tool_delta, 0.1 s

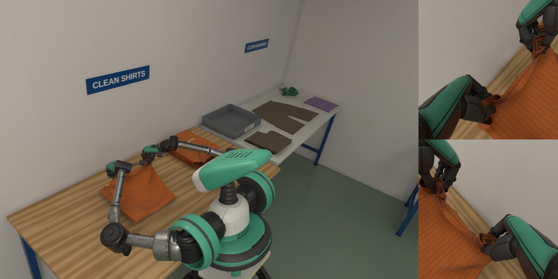R -239 1007 1370, -23 97 7, -92 -24 32, 1, tips 16 36 126, 22 51 126, 5 52 126, -13 47 122, -27 49 109. L -356 1006 1226, -11 97 20, 50 23 -84, 1, tips 16 -35 125, 23 -51 126, 2 -51 126, -13 -48 122, -28 -49 109. Base. Camera 1964, 6 51 86, 99 -11 0

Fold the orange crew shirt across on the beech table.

R498505510504500499499t504537483i497480491m499492495r500499500l500501500 L497495510497500500499t503464484i495520490m503511494r500500500l500500500 B500500500
